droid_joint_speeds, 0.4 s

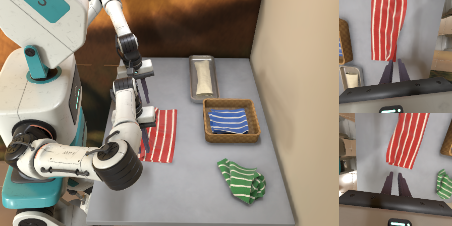R joints 117 32 -99 127 -76 83 8, 345 -98 92, 14 -2 -99, 98 -10 14, 18. L joints 127 49 -117 133 -79 72 -8, 359 171 71, 16 -5 -99, -98 -7 -16, 18. Torso joints 301. Base. Camera 357 -829 938, 8 72 -68, 99 -10 0

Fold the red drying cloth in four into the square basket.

[-0.04, 0.08, -0.01, -0.20, 0.01, 0.06, -0.28, 0.84, 0.01, -0.17, -0.03, -0.12, 0.09, -0.06, 0.38, 0.80, -0.001, 0.000, 0.000, 0.000]
